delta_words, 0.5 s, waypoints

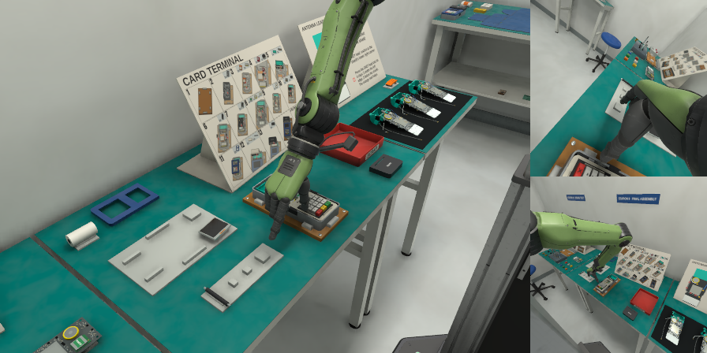R 50 559 649, 0 100 0, -62 0 -78, 70, tips 15 -12 123, 16 101 125, 6 44 74, -10 40 66. Base. Camera 1443, 0 57 82, 100 0 0

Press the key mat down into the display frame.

R right 1 down 10 near 1 open 1t500500500i500504498m500500500r500500500 B500500500
